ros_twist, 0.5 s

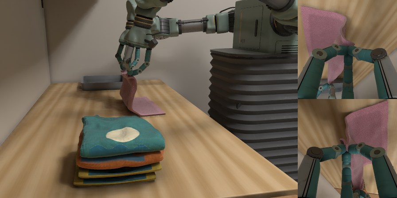R 594 -75 141, 22 11 -97, -73 68 -9, 2, tips 0 -11 144, 8 5 143, -6 1 142. L 593 126 153, 22 -10 -97, 65 76 7, 1, tips 0 8 143, 6 -2 143, -9 -3 143. Base. Camera 705 1041 289, -18 -95 -24, -98 18 0

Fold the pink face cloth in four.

right_twist: {linear: {x: 0.036, y: -0.001, z: -0.042}, angular: {x: 0.00, y: 0.01, z: 0.00}}
right_gripper: {position: 0.013}
right_thumb: {thumb_x: 0.000, thumb_y: 0.000, thumb_z: 0.000}
right_index: {index_x: 0.000, index_y: 0.000, index_z: 0.000}
right_middle: {middle_x: 0.000, middle_y: 0.000, middle_z: 0.000}
left_twist: {linear: {x: 0.035, y: 0.001, z: -0.046}, angular: {x: 0.00, y: 0.01, z: 0.00}}
left_gripper: {position: 0.016}
left_thumb: {thumb_x: 0.000, thumb_y: 0.000, thumb_z: 0.000}
left_index: {index_x: 0.000, index_y: 0.000, index_z: 0.000}
left_middle: {middle_x: 0.000, middle_y: 0.000, middle_z: 0.000}
cmd_vel: {linear: {x: 0.000, y: 0.000}, angular: {z: 0.000}}
